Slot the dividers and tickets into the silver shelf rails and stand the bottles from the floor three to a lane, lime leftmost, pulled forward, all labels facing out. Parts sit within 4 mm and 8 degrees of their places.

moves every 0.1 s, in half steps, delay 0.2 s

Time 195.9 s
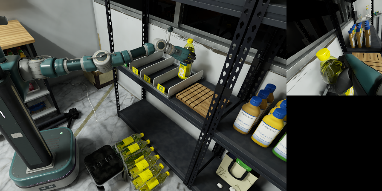C540 R573628499557553562575497434058t514510624i520582625m504584625r487583621l472581609e447621463

R492514502501502503500e494492543
R491518499
R489516498
R489508496
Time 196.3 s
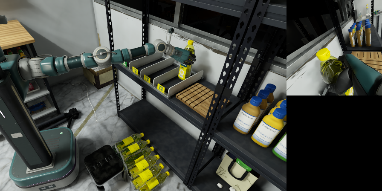C540 R574633500557554562575499433058t514510624i520582625m504584625r487583621l472581609e446619471

R488506497t505533494e502508501
R488502497e501508498
R489504498t503525497i501488499m500492499r501495500e501510503
Rt501509500i500496500m500497500r500499500
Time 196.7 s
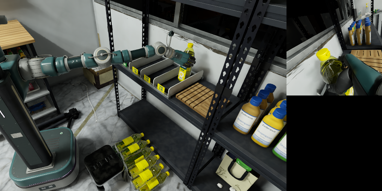C540 R575636500557554562574499433058t515510624i520582625m504584625r487583621l472581609e446619471

Rt499500500i500501500m500501500r500501500
Rt499500500m500501500r500502500l500502500
Rt499500500i500501500m500502500r500502500l500503500
Rt499500500i500502500m500502500r500503500l500503500
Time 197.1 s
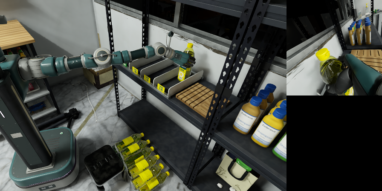C540 R575636500557554562574498433063t515507624i520584625m504585626r487584621l472581609e446620471

Rt499496500i500505500m500505500r500505500l500507500
Rt500491500i500512500m500510500r500510500l500512497
Rt500490500i500509500m500508500l500510497
Rm500504500r501505500
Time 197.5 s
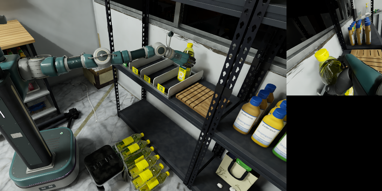C540 R574636500557554562574498433076t514501624i521591626m504592626r487591621l472591609e446620471

Rt501497500
R491498499t501501500
Rt501502500
Rt501503500
Rt501503501
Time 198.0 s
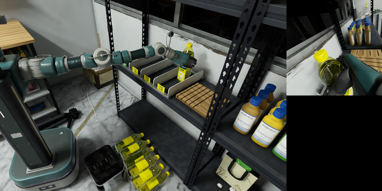C540 R574636499557554562574498433087t515494624i521596625m504596626r488596621l473594607e446620471

Rt501504501
R492496498t500503501i500498500m500498500r500498500l500501500
R491490495501500498500t500508501i500497501m500499500r500495500l500498501e505512487
R490488494t500518501i500492501m500496500e509526473
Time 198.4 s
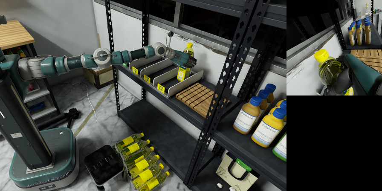C540 R574636499557554562574498433084t515496624i521595625m504595626r488595621l473595607e446620471

R486500496t501528500i500488501m500494500e509538473
R486508501i500490500e506536482
R487510502t500491499i500503499m500502500r500503500l500502499
R490506497t499487498i500504499
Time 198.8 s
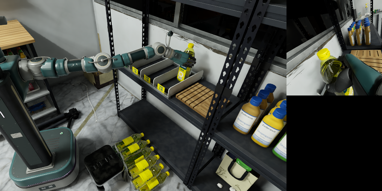C540 R573635500557553562574498433065t516510626i521590626m504589626r488591621l473592608e447627465

R491504495t499486498i500505499
R490500494t500493499i500502500l499503499
R486500496t500501500e502506480
R485502498
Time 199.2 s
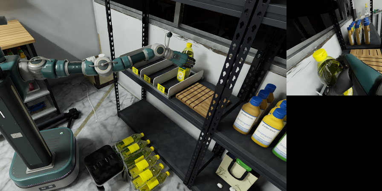C540 R573637499557553562574498433082t515497624i521594625m504593626r488594621l473592608e448629463

R489502498t500504501i500499500
hold
Rt500501500
Rt500505500i500495500m500495500r500494500l500496502
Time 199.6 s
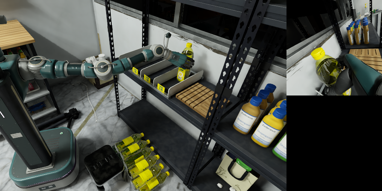C540 R571638498557553562574498433078t515500625i521593625m504593626r488594621l472595607e448631458

Rt500511500i500490500m500490500r500489500l500490502
Rt500512500i500488500m500488500r500488500l500489502
Rt500506500i500490500m500489500r500495500
Rt500511500i500495500m500499499l500499500
Rt501527497i499488499m500496498r500497500
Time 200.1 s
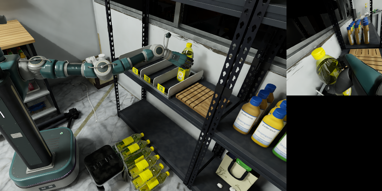C540 R571638499557553562574498433065t515506625i521586625m504586626r488584621l473585609e448631458

Rt502541492i499482498m500492498r500495500
Rt502538492i500481498
Rt503539491i500476497m501487498r500494499l500497500
Rm501486498l500496500
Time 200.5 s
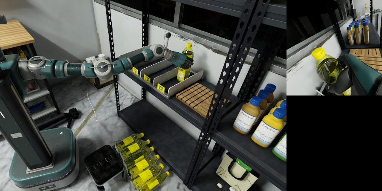C540 R571638499557553562574498433061t515509624i520585625m504586625r487583622l473584609e448631458

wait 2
R496496500
Re501488505
R496492500t503537491i500478497m500489498r501495500
R495486497498502499500
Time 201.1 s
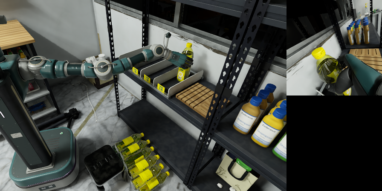C540 R571637499557553562574499433059t515510625i521584625m504584625r487582621l473580609e448631458

R494484499500504500500t503536492i500479497e501486510
R493492500e500486507
R492500498501502498500t505534493i500480497e502494504
R493504496t505533493e501500503
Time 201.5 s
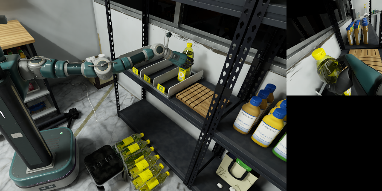C540 R572636498558554561573499432059t513510624i521584625m504585625r487582621l473580609e448628457

R492504498t502519498i500489499m500494499r500497500e501500505
Rt499502500i500499500m500499500r499500500e500496512
Rt498499500i499500500m500501500r500501500l500501500
Rt498499500i499501500m500501500r500502500l500502500
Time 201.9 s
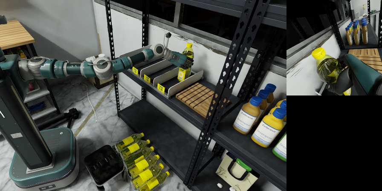C540 R571637498559553561573498431060t515510624i521585625m504585625r488582622l473580609e448628456

Rt499499500i500501500m500501500r500502500l500503500
Rt499499500i500501500m500502500r500503500l500503500
Rt500492499i500507500m500507500r500507500l500510499
Rt501489499i500513500m500513499r500511500l500513497
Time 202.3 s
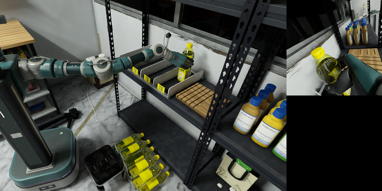C540 R571638498559553561573498431066t514506624i521588625m504588626r487584622l473582609e448628456

Rt501492500i500510500m500509500
Rt501498501i500502500m500502500
Ri500496500m500497500
R496498500i500496500
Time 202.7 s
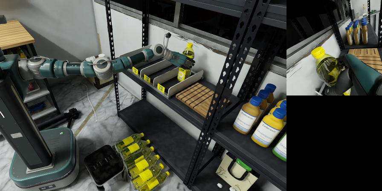C540 R571638498559553561573499431088t514496624i521600625m504599625r487595622l473594607e448628456

Rt500501500m500498500
hold
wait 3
R499500502
hold
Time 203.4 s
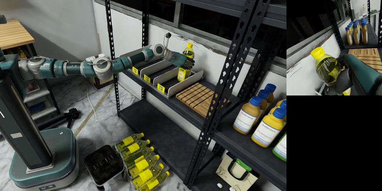C540 R571638498559553561573499431082t515498625i521595625m504595625r487596622l473595607e448628456

hold
hold
R484482488t500496500i500504500m500504500r500504500l499505498
R471462474500502500500t500495500m500505500r500505500
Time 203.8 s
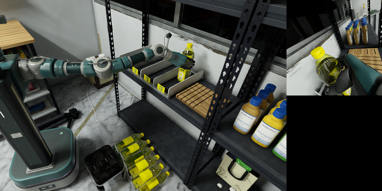C540 R572638498559553561573499431082t515498625i521595625m504595625r487596622l473595607e448628457

R451442457500508500500i500503500l499504498
R432428453498510499500l500502499
R417422468496502495500e487498416
R409422493492492490500e487496432
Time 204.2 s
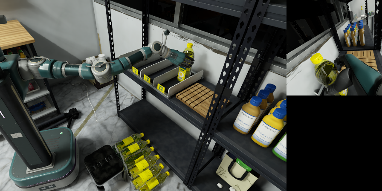C540 R564629492561553558570498428092t515493625i521600625m504600625r487601622l472599605e446627440

R406424522487478486500e483496442
R407426541485466482500e484492451
R407428548483456481500e485492459
R410428551482452480500e488490470
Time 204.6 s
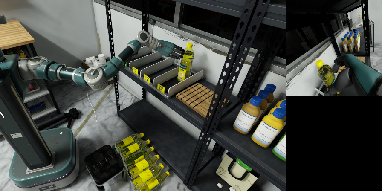C540 R545612492560553560575487436092t515493625i521600625m504600625r487601622l472600605e442626426

R410428554483450478500
R410430559481448477500
R407436557479448481500
R400446555477450484500e497470498
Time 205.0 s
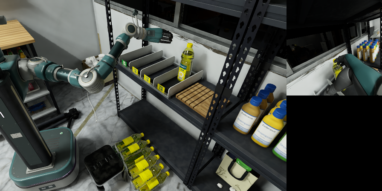C540 R528599502547554570588470463092t515493625i521600625m504600625r487601622l472600605e440624421

R394462554472456488500e497472501
R388482553468462495500e499466509
R383502545464470502500e496458507
R383520538462478506500e497458512
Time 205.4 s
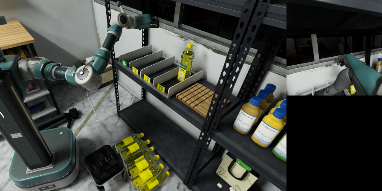C540 R504588516526565571590456507092t515493625i521600625m504600625r487601622l472600605e438615419

R386536533460486509500
R390550530458492512500
R394558524456498516500
R397566518456502516500
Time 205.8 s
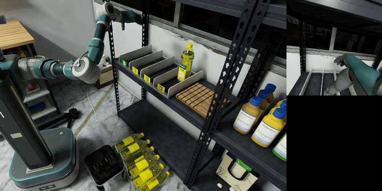C540 R479594524513584553589467531092t515493625i521600625m504600625r487601622l472600605e437605422

R400574516458504517500
R404578513458508517500
R409580509458510517500
R414580508460512516500
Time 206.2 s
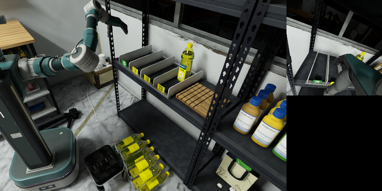C540 R456610527502597523593490536092t515493625i521600625m504600625r487601622l472600605e436593430

R432568505469512514500
R450550503478508510500e507498548
R472526500488504505500
hold
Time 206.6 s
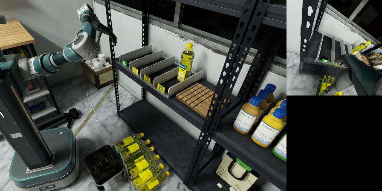C540 R440626528492600498596509528092t515493625i521600625m504600625r487601622l472600605e437589442

hold
hold
hold
hold
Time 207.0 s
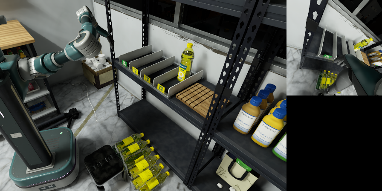C540 R438628528490599494596511526092t515493625i521600625m504600625r487601622l472600605e437589443

R500500500
hold
R500500500
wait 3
R498504499
R498512499e502516501
